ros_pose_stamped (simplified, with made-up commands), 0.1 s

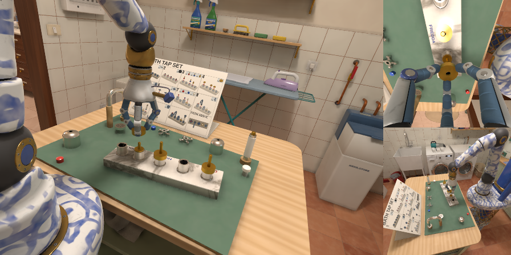R 407 11 146, 0 0 -100, -89 45 0, 33, tips 0 -24 146, 23 14 146, -21 12 146. Base. Camera -48 -334 440, 84 33 -44, 42 -90 13
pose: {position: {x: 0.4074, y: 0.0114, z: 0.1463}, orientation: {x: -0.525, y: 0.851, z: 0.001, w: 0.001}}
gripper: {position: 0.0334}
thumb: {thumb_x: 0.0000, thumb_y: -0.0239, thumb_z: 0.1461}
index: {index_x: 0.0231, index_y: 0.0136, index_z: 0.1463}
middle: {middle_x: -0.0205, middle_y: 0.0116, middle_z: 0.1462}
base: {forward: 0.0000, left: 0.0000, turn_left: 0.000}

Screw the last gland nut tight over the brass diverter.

pose: {position: {x: 0.4077, y: 0.0112, z: 0.1423}, orientation: {x: -0.525, y: 0.851, z: 0.000, w: -0.002}}
gripper: {position: 0.0187}
thumb: {thumb_x: 0.0000, thumb_y: -0.0135, thumb_z: 0.1418}
index: {index_x: 0.0099, index_y: 0.0060, index_z: 0.1408}
middle: {middle_x: -0.0071, middle_y: 0.0037, middle_z: 0.1399}
